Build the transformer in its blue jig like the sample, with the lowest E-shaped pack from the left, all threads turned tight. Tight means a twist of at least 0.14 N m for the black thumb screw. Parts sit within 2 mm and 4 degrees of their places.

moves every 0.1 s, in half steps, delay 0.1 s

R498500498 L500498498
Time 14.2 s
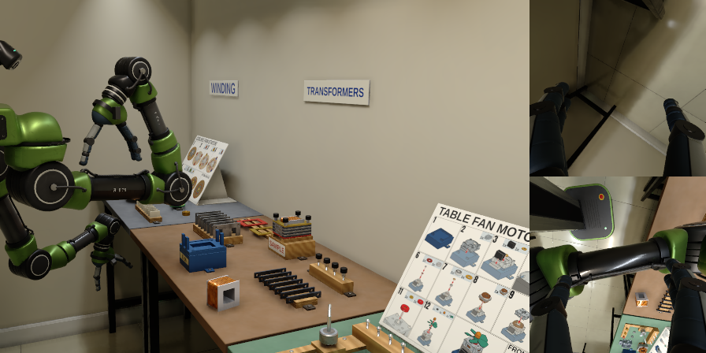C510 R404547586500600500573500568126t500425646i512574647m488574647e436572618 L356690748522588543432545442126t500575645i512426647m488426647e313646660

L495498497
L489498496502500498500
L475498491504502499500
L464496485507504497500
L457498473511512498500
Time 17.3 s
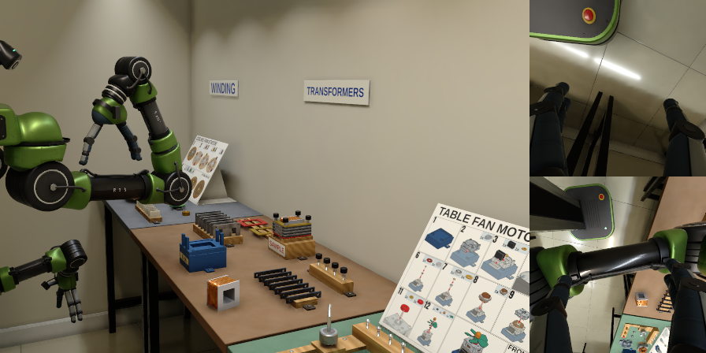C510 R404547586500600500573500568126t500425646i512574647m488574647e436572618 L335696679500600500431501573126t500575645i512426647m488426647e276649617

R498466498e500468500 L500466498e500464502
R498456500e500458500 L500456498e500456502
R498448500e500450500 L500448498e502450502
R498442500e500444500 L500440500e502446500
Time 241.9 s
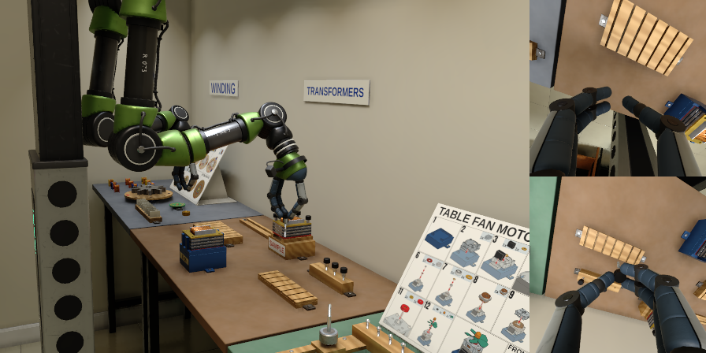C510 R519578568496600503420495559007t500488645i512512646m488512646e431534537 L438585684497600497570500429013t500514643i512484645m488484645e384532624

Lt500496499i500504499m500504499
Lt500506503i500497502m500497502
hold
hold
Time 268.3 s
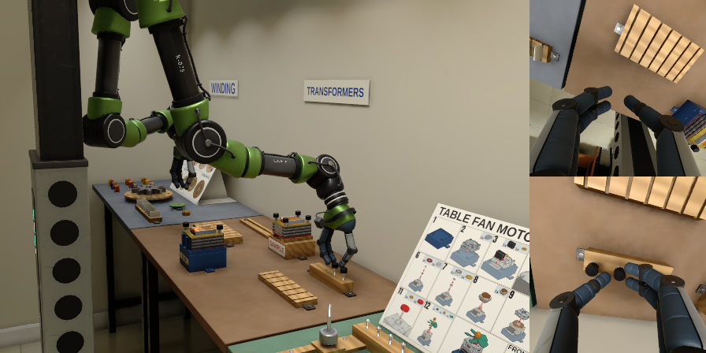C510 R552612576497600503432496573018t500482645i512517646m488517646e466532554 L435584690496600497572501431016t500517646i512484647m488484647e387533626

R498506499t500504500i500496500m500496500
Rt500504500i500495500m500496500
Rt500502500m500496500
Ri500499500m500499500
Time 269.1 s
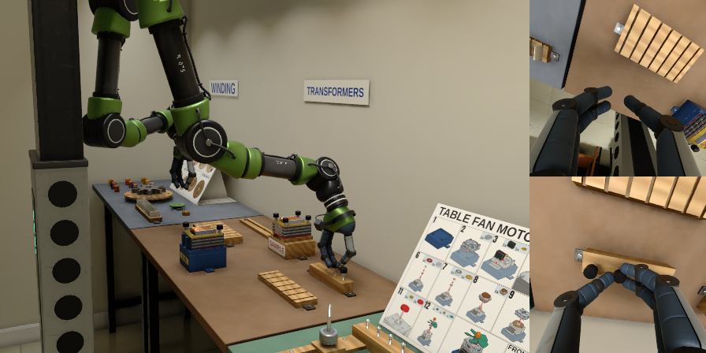C510 R552613576497600503432496573007t500487644i512512646m488513646e466531554 L435584690496600497572501431016t500517646i512484647m488484647e387533626

R498460499
R494442504500496500500
R483430507500490500500
R458428522500476500500
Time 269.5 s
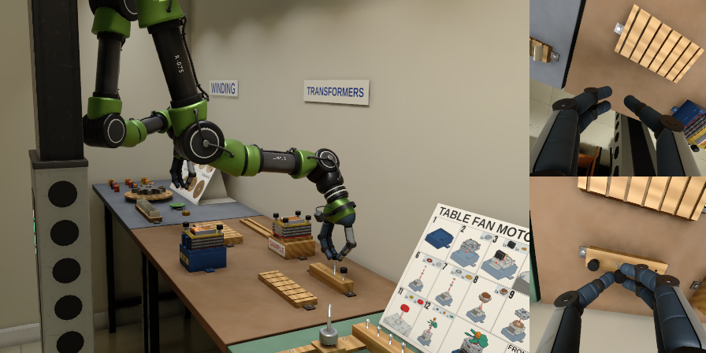C510 R552606577497600503431496572007t500488644i512512646m488512646e464532553 L435584690496600497572501431016t500517646i512484647m488484647e387533626

R431432538500460500500
R400446556501440503500
R378454568501426503500
R364462574501418503500
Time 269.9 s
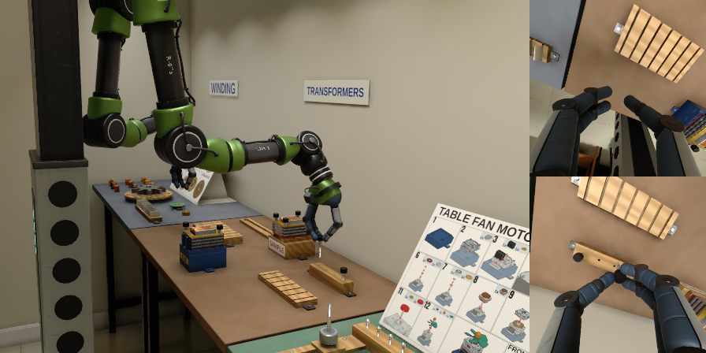C510 R538595585496600502412495548007t500488644i512512646m488512646e450535548 L435584690496600497572501431016t500517646i512484647m488484647e387533626

R361464577501416503500
R358466578501414503500
R359466581501414503500
R359468581501414503500
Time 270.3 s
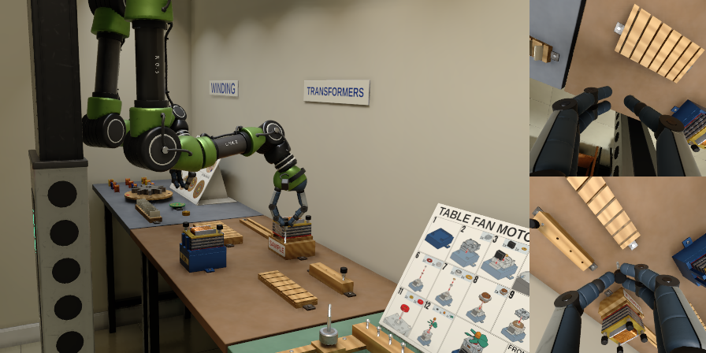C510 R517589597495600499400495507007t500488644i512512646m488512646e440535541 L435584690496600497572501431016t500517646i512484647m488484647e387533626

R359466581501414503500
R358466578501414503500
R358468578503414504500
R358472578503414504500
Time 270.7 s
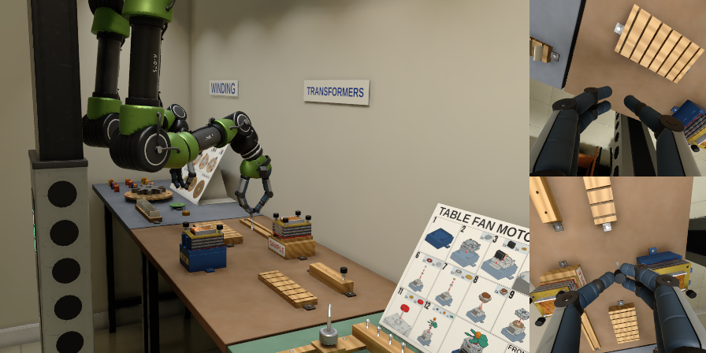C510 R491583612496600496412494454007t500488644i512512646m488512646e436534531 L435584690496600497572501431016t500517646i512484647m488484647e387533627

R363478578502418505500
R381494567500428504500
R405510554501444503500
R439528535501464503500
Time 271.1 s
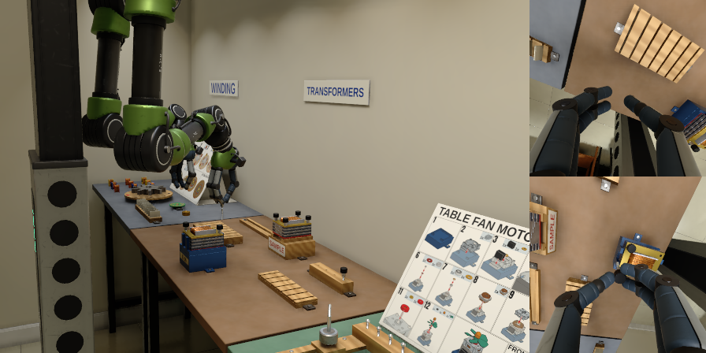C510 R473581622496600494436493423007t500488644i512512646m488512646e438534530 L435584690496600497572501431016t500517646i512484647m488484647e387533627

R466534519501480503500
R485530508
R495520502
hold
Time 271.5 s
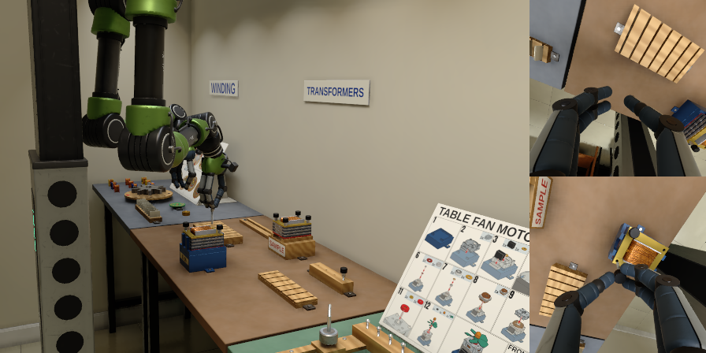C510 R467586626497600493446492416007t500488644i512512646m488512646e440534530 L435584690496600497572501431016t500517646i512484647m488484647e387533626

R498504499502500501500
hold
hold
hold
hold
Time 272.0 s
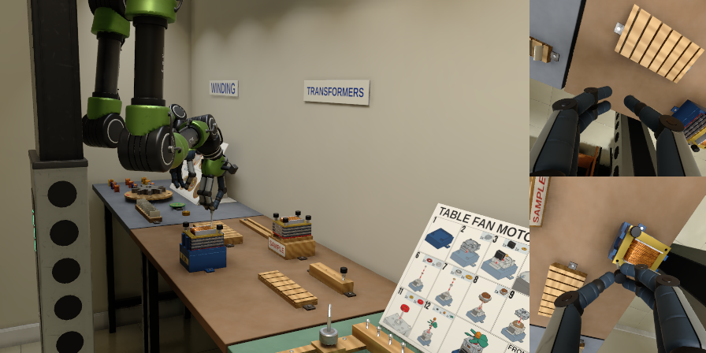C510 R467587626496600494446493416007t500488644i512512646m488512646e440534530 L435584690496600497572501431016t500517646i512484647m488484647e387533626

hold
R499500497
R499502497501500498500
hold
R498504499
R498506499501500498500
R498508499
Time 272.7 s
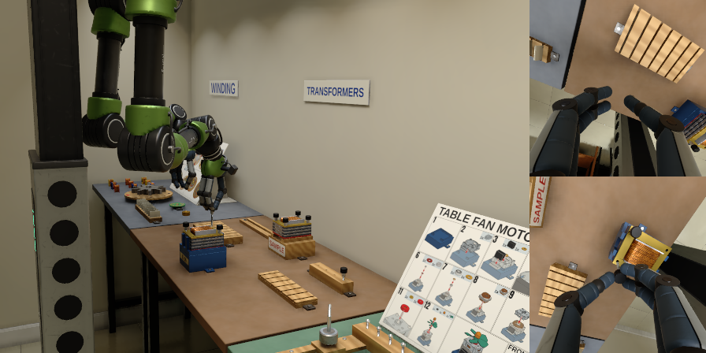C510 R467587626497600494446494416007t500488644i512512646m488512646e440534530 L435584690496600497572501431016t500517646i512484647m488484647e387533627

R499510497
R499510497
R499508497
R500506500
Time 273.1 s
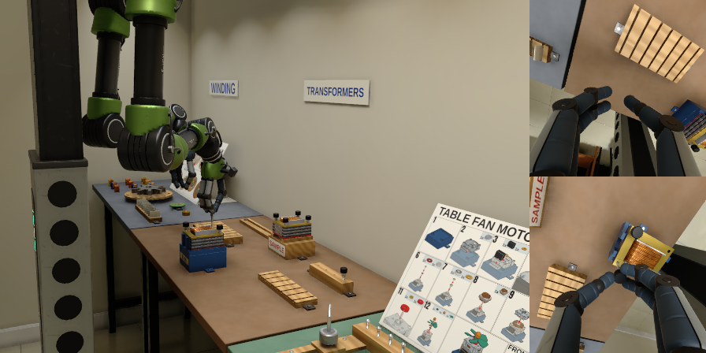C510 R467589626497600495446494416007t500488644i512512646m488512646e440534530 L435584690496600497572501431016t500517646i512484647m488484647e387533626

hold
hold
hold
R499502497
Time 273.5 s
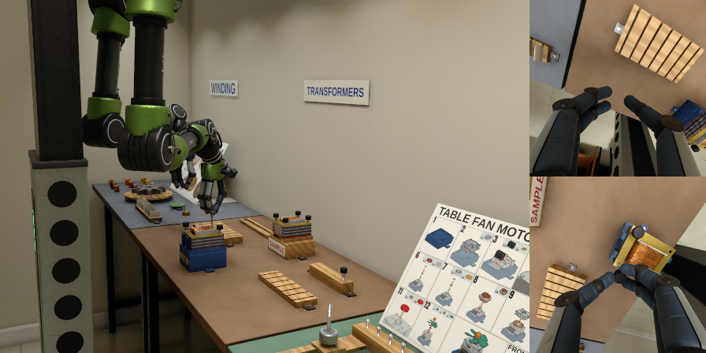C510 R467590626497600495446494416007t500488644i512512646m488512646e440534530 L435584690496600497572501431016t500517646i512484647m488484647e387533626

R499504497
R499508497
R499510497
R498512499
